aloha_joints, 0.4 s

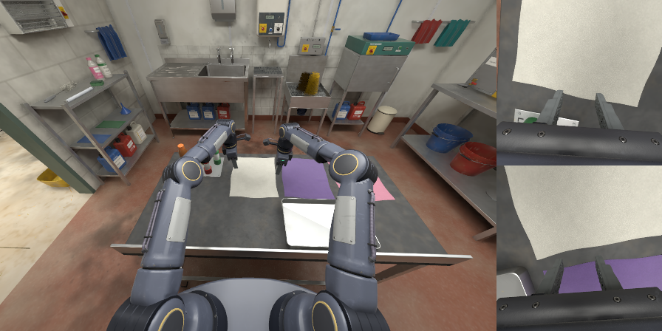R joints 4 61 24 50 -37 76 -62, 647 -152 101, 0 9 -100, 99 -16 -1, 48. L joints -7 75 20 26 -32 82 -68, 691 67 100, 3 -14 -99, -100 -9 -2, 48. Torso joints 513. Base. Head 0 45. Camera 57 -1 709, 71 0 -71, 0 -100 0
[-0.124, 1.302, 0.341, 0.456, -0.550, 1.432, -1.183, 0.43, 0.072, 1.068, 0.417, 0.877, -0.641, 1.327, -1.079, 0.43, 0.513, 0.000, 0.000, 0.000, 0.000, 0.780]

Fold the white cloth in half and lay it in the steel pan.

[-0.150, 1.369, 0.335, 0.365, -0.569, 1.500, -1.319, 0.43, -0.024, 1.269, 0.421, 0.536, -0.656, 1.441, -1.241, 0.43, 0.513, 0.000, 0.000, 0.000, -0.002, 0.780]
